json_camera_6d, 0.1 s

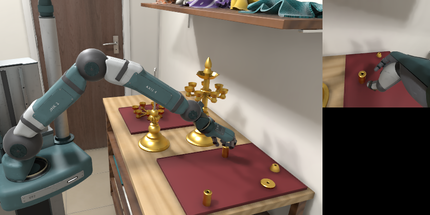R 247 149 1041, 18 63 76, 92 16 -35, 22, tips 15 21 124, 16 73 125, 6 43 74. Base. Camera 619, 3 -92 -39
{"arm": {"position": [0.247, 0.149, 1.041], "rotation": [0.347, -0.759, 0.551, 0.920, 0.164, -0.355], "gripper": 0.022, "thumb": [0.015, 0.021, 0.124], "index": [0.016, 0.073, 0.125], "middle": [0.006, 0.043, 0.074]}, "base": [0.000, 0.000, 0.000]}

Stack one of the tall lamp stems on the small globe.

{"arm": {"position": [0.251, 0.151, 1.040], "rotation": [0.348, -0.759, 0.550, 0.919, 0.161, -0.359], "gripper": 0.022, "thumb": [0.015, 0.021, 0.124], "index": [0.015, 0.073, 0.125], "middle": [0.007, 0.044, 0.074]}, "base": [0.000, 0.000, 0.000]}
